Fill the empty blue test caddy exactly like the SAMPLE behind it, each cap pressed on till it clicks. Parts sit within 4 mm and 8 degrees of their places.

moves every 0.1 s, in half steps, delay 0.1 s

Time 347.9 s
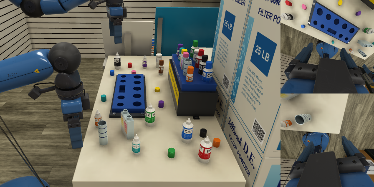C530 R452615389500600500527500404094e373571388 L472580501500600500527500404094e396545496

hold
B501500500
B504501499
L500500500 B507502499
B511502499
B515502498
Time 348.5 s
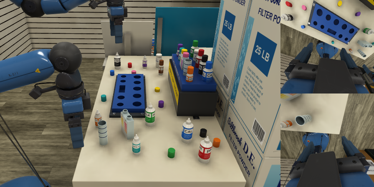C530 R454615390500600500527500404094e376571389 L474580502500600500527500404094e399545497

B518503497
B521504497
B524505497
B527505496
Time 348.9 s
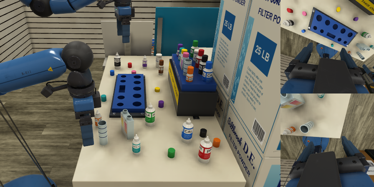C530 R462615392500600500526500403094e384571393 L483580504500600500526500403094e408545500

B529505496
B530506496
B532506495
B534506495
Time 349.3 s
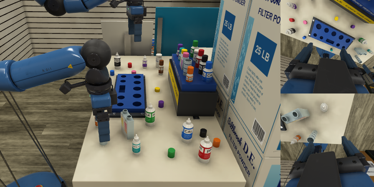C530 R473615397500600500525500403094e396571398 L495580508500600500525500403094e421545505

B534506495
B534506495
B534506495
B534506495
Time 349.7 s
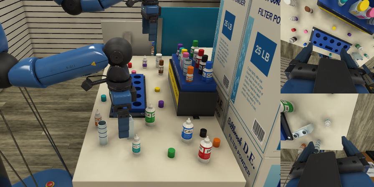C530 R486615401500600500523500403094e409571404 L511580512500600500523500403094e436545511

B533506495
B532506496
B530506496
B528505496
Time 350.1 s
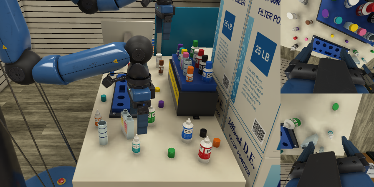C530 R499615405500600500522500402094e422571409 L525580516500600500522500402094e450545516

B525505496
B523504497
B520504497
B517503497
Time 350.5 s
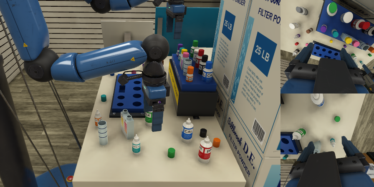C530 R509615408500600500521500402094e431571413 L536580519500600500521500402094e461545519

B514503498
B510502499
B506501499
hold
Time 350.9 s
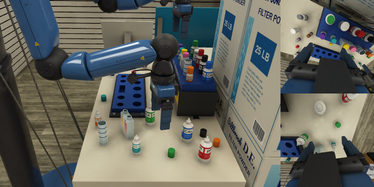C530 R514615410500600500520500402094e435571414 L542580520500600500520500402094e465545520

hold
hold
hold
hold
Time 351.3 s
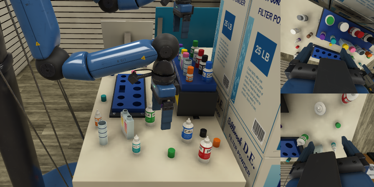C530 R514615410500600500520500402094e435571414 L542580520500600500520500402094e465545520

hold
R509500502500504500500 L499500507500504497500
R517500505500510500460 L497500516500512494460
R540498509500522500500 L488500537501532493500
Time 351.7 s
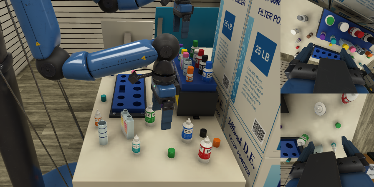C530 R515615410500600500519500402094e436570414 L542580521501600500519500402094e465545521

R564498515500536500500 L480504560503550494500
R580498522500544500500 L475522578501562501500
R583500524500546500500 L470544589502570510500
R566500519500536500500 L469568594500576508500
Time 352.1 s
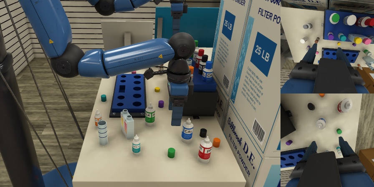C530 R527615413500600500494500400069e449568415 L538582533504600500484500401060e460549526

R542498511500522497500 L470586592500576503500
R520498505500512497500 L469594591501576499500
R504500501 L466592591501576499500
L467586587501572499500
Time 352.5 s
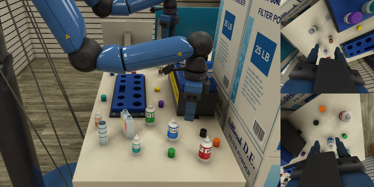C530 R538615416500600500474500403054e459564415 L531603556500600499427499431054e453553536

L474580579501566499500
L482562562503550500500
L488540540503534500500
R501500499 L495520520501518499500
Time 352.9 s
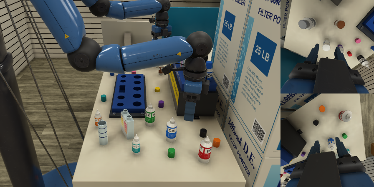C530 R538615416500600500474500403054e458564415 L525619572500600500405500469054e451553542

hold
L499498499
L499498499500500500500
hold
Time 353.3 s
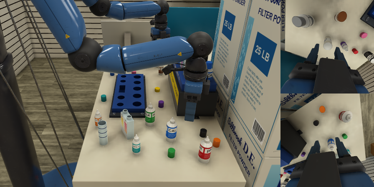C530 R538615416500600500474500403054e459564415 L525620573500600500403500474054e451553542

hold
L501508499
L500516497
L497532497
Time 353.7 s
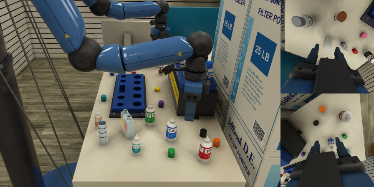C530 R538615416500600500474500403054e459564415 L525621573500600500403500474054e452553542

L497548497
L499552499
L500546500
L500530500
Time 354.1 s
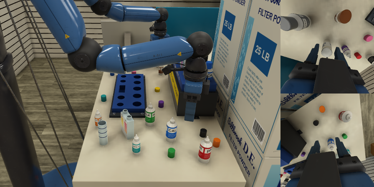C530 R538615416500600500474500403054e459564415 L524632573500600500403500474054e454551543

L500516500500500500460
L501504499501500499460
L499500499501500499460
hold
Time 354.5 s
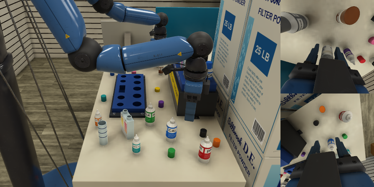C530 R538616416500600500474500403054e459564415 L524635573500600500403500474054e454551543

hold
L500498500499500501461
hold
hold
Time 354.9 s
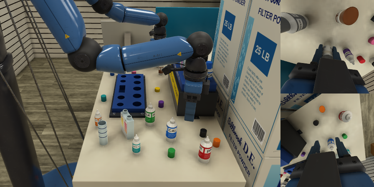C530 R538615416500600500474500403054e459564415 L524635573500600500403500474032e454551543

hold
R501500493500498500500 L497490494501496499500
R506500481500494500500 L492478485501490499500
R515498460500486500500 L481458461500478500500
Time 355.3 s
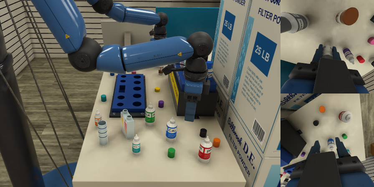C530 R539616415500600500476500403054e459564415 L524633572501600500404501472031e452553541

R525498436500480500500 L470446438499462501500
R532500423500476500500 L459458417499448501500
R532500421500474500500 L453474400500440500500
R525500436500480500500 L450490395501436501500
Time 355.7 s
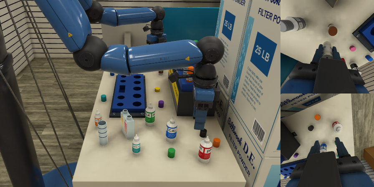C530 R544616403500600500489500401054e464561411 L518625560501600500415501448031e442561534

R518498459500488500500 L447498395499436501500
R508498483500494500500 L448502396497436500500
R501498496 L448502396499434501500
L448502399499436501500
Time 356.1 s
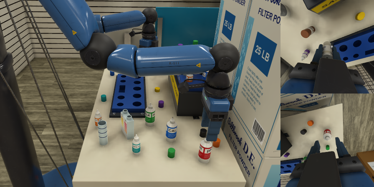C530 R548616393499600501500501400054e469558407 L506623534500600501455501411031e425568523

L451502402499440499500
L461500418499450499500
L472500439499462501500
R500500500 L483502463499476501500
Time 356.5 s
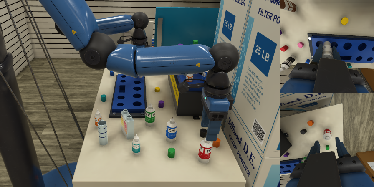C530 R548616393500600500500500400054e469558407 L497623516501600501491501400031e417570520

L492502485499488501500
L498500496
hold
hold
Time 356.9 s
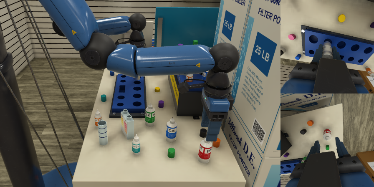C530 R548616393500600500500500400054e469558407 L494623511500600500503500400031e415570519

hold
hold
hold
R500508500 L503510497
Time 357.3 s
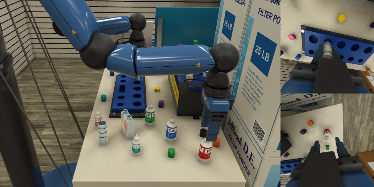C530 R548616393500600500500500400054e469558407 L494623511500600500503500400031e415570519

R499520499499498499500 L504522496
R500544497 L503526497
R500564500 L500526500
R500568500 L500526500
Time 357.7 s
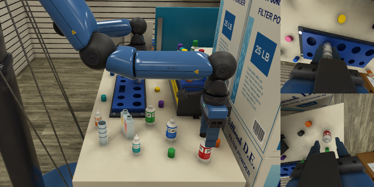C530 R548625393500600500501500400054e469558407 L495629510499600500503500400031e416570519

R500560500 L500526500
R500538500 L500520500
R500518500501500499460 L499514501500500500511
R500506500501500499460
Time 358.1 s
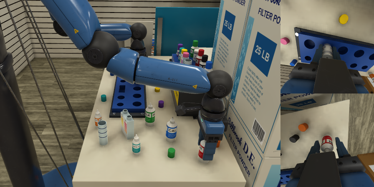C530 R548634393500600500501500400054e471557406 L495634510499600500503500400031e416570519

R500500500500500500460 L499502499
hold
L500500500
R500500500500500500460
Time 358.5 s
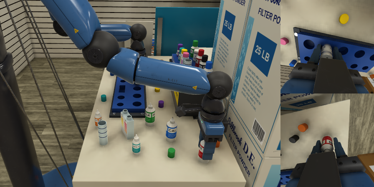C530 R548635393500600500501500400034e471557406 L495634510499600500503500400042e416570519

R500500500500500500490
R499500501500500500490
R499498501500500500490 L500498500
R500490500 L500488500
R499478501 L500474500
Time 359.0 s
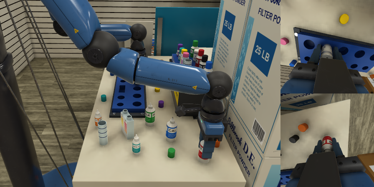C530 R548634393500600500501500400034e471557406 L495633510499600500503500400042e416570519

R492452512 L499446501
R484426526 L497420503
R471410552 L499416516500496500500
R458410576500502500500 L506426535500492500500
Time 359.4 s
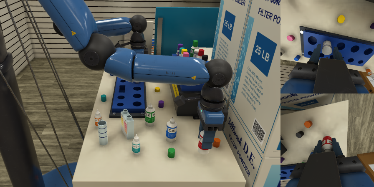C530 R546624396501600500501500400034e467560408 L495622510500600500503500400042e416570519

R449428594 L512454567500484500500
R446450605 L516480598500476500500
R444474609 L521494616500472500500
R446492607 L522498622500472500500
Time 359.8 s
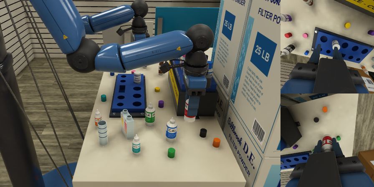C530 R535608418501600500500500400034e454566417 L498611528500600500518500402042e421569523

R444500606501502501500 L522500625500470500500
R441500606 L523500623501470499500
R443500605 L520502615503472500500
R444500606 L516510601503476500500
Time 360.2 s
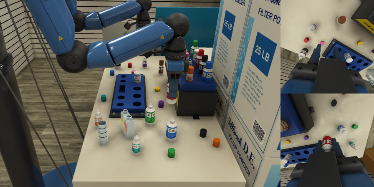C530 R522607442501600500499500400034e446568422 L503611555500600499539499408042e429566531

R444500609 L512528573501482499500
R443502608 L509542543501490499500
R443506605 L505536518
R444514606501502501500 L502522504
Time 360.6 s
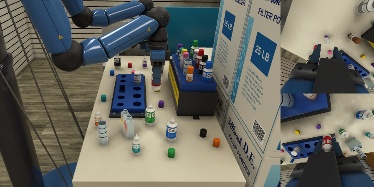C530 R511607462501600499499500400034e443569426 L505617569501600500550499413042e432565535

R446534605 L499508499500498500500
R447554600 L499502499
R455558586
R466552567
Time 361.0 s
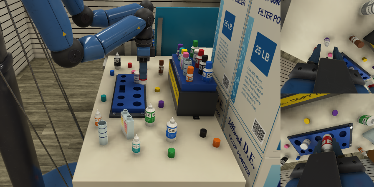C530 R498616487500600499498499400034e441568433 L505620569501600500550500414042e433565535

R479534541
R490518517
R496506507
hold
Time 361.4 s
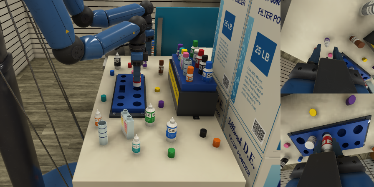C530 R494623495500600500498500400034e441567435 L505620569501600500550499414042e433565535

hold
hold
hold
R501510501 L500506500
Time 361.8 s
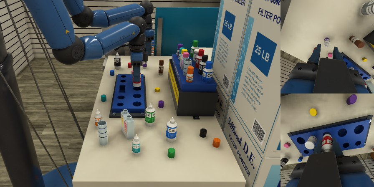C530 R494623495500600500498500400034e441567435 L505620569501600500550499414042e433565535

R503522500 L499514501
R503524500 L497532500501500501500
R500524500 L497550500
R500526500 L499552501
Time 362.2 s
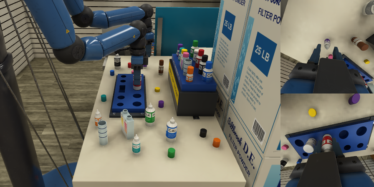C530 R495628495500600500498500400034e441567436 L505627569500600500550500414042e433565535

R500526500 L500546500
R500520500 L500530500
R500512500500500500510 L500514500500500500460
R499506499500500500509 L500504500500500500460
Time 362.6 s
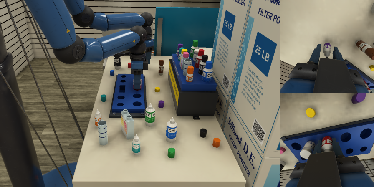C530 R495633495500600500498500400034e442567436 L505635570500600500550500414042e433564536

L500500500501500499460
R499502499
hold
L500500500499500501473
